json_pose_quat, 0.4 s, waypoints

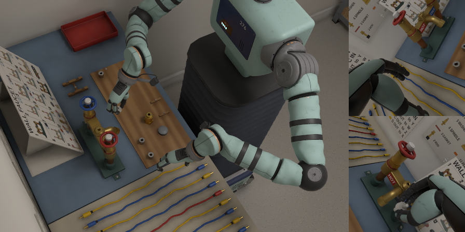R 478 -20 172, 0 0 -100, 95 30 0, 12, tips 13 26 104, 21 50 105, 6 51 105. L 411 239 153, 0 0 -100, -94 33 0, 71, tips 13 2 105, 20 -81 105, 5 -81 105. Base. Camera 813 695 1458, -32 -40 -86, -86 50 9
{"right": {"position": [0.478, -0.020, 0.172], "rotation": [0.001, -0.591, -0.807, 0.003], "gripper": 0.012, "thumb": [0.013, 0.026, 0.104], "index": [0.021, 0.050, 0.105], "middle": [0.006, 0.051, 0.105]}, "left": {"position": [0.411, 0.239, 0.153], "rotation": [0.002, 0.577, -0.817, 0.000], "gripper": 0.071, "thumb": [0.013, 0.002, 0.105], "index": [0.020, -0.081, 0.105], "middle": [0.005, -0.081, 0.105]}, "base": [0.000, 0.000, 0.000]}

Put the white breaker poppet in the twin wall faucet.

{"right": {"position": [0.546, 0.009, 0.175], "rotation": [0.001, -0.574, -0.819, 0.002], "gripper": 0.000, "thumb": [0.014, 0.035, 0.102], "index": [0.019, 0.044, 0.103], "middle": [0.005, 0.047, 0.104]}, "left": {"position": [0.412, 0.239, 0.153]}}
